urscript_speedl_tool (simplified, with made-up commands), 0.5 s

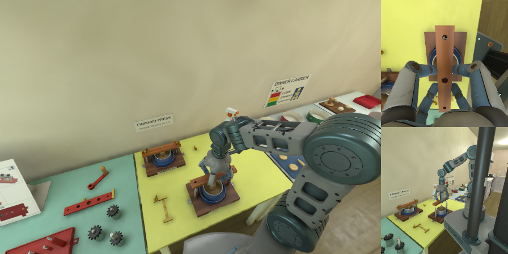R 106 622 362, -1 100 1, -41 0 -91, 46, tips 0 -32 156, 33 0 157, 0 33 157, -32 0 157. Base. Camera 1521, 0 68 74, 100 0 0

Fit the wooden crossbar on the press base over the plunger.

speedl(in_tool([0.004, 0.001, 0.019, 0.00, 0.00, 0.00]), a=5)
rq_move(206)
set_thumb([0.000, 0.000, 0.000])
set_index([0.000, 0.000, 0.000])
set_middle([0.000, 0.000, 0.000])
set_ring([0.000, 0.000, 0.000])
set_base([0.000, 0.000, 0.000])
